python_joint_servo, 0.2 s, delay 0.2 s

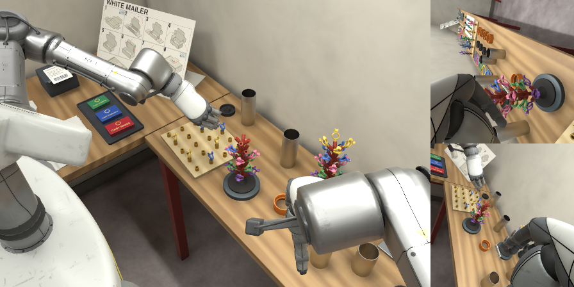R joints 80 96 -49 133 -71 64 -161, 388 -196 389, 0 0 -100, 71 70 0, 104, tips 9 -10 133, 25 112 135, 7 113 135, -11 113 131. L joints 62 90 -75 135 67 -27 -39, 578 268 210, 66 5 -75, 8 99 13, 13, tips 15 -30 135, 16 -72 135, 7 -47 80, -10 -43 71. Torso joints 722. Base. Camera 69 -405 960, 43 56 -71, 77 -64 -3
right.servo_j([1.402, 1.667, -0.855, 2.328, -1.243, 1.110, -2.814])
right.gripper.move(0.104)
right.move_thumb(0.009, -0.010, 0.133)
right.move_index(0.025, 0.112, 0.135)
right.move_middle(0.007, 0.113, 0.135)
right.move_ring(-0.011, 0.113, 0.131)
left.servo_j([1.086, 1.570, -1.301, 2.357, 1.178, -0.470, -0.681])
left.gripper.move(0.013)
left.move_thumb(0.015, -0.030, 0.135)
left.move_index(0.016, -0.072, 0.135)
left.move_middle(0.007, -0.047, 0.080)
left.move_ring(-0.010, -0.043, 0.071)
torso.move(0.722)
base.move(0.000, 0.000, 0.000)

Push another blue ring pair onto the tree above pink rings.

right.servo_j([1.402, 1.668, -0.854, 2.328, -1.242, 1.109, -2.815])
left.servo_j([1.175, 1.557, -1.327, 2.240, 1.598, -0.524, -0.974])
left.move_index(0.016, -0.071, 0.135)
left.move_middle(0.007, -0.046, 0.080)
left.move_ring(-0.010, -0.044, 0.071)
